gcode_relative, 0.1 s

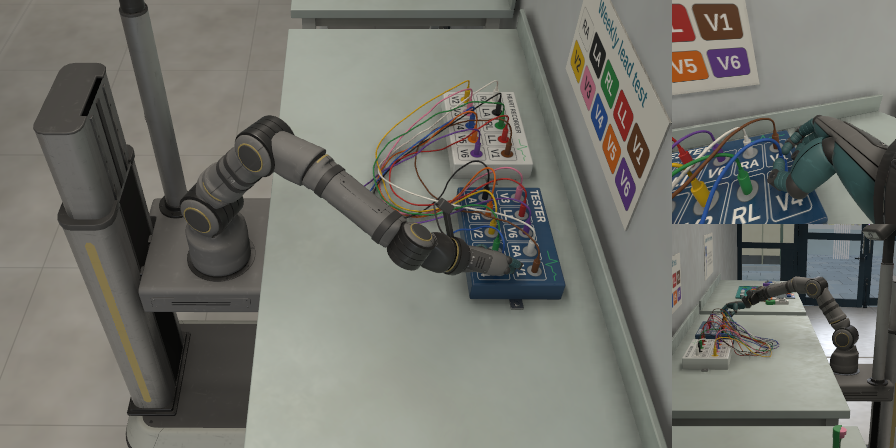R 619 -186 928, 46 62 -63, 83 -56 6, 1, tips 15 29 91, 15 50 92, 6 36 62. Base. Camera 331 -1053 1917, -1 69 -72, 100 1 -1

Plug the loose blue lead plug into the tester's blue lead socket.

G91 G1 X0.0 Y1.0 Z-1.0 A0.0 B0.0 C0.0 S0.0
M100 (thumb) 0.0 6.0 -3.0
M100 (index) 1.0 -6.0 -3.0
